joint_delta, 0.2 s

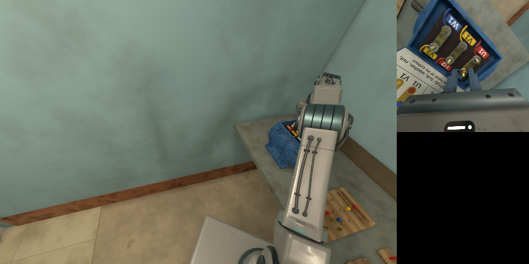R joints -2 56 -22 49 18 77 170, 736 -84 205, 0 -1 -100, 10 100 -1, 23. Torso joints 545. Base. Camera -2 181 748, 64 26 -73, 38 -92 0

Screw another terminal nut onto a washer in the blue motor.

R501493499496499511500500 B500500500
